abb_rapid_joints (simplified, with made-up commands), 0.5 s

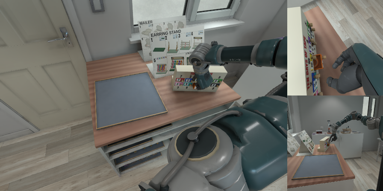R joints 52 120 -79 109 -103 71 3, 213 -649 957, 45 -36 -82, -89 -12 -44, 12, tips 15 28 125, 15 65 125, 6 43 74, -10 40 66, -21 39 59. Torso joints 700. Base. Head -50 48. Camera 101 -67 1420, 43 -51 -74, -77 -64 0
MoveAbsJ [52.2,120.2,-78.7,108.8,-103.2,71.2,2.9], v10, fine, tool0;
g_MoveTo 11.6;
Set_thumb [15.1,27.7,124.5];
Set_index [15.2,65.3,125.0];
Set_middle [6.4,43.5,74.4];
Set_ring [-9.9,40.1,65.9];
Set_little [-21.2,39.0,59.3];
Set_torso [700.4];
Set_base [0.0,0.0,0.0];
Set_head [-50.0,47.7];

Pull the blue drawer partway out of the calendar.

MoveAbsJ [45.1,115.9,-78.5,112.1,-120.7,73.5,2.6], v60, fine, tool0;
g_MoveTo 12.2;
Set_thumb [15.1,27.3,124.6];
Set_index [15.0,65.9,125.1];
Set_middle [6.3,43.4,74.4];
Set_ring [-9.9,40.2,66.5];
Set_little [-20.9,39.0,59.4];
Set_base [0.1,-0.1,0.0];
